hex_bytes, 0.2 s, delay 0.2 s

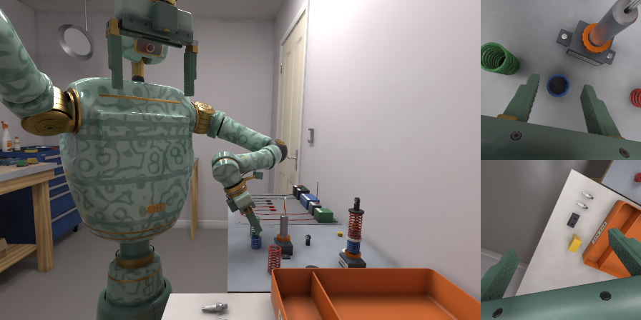R -139 -62 448, 0 100 0, 76 0 65, 110. L 54 307 796, 46 88 10, 21 0 -98, 51. Base. Camera 1242, 0 13 99, 100 -3 0

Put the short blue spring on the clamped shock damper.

8008008008008008000007A17FD8D1800800800887800800800
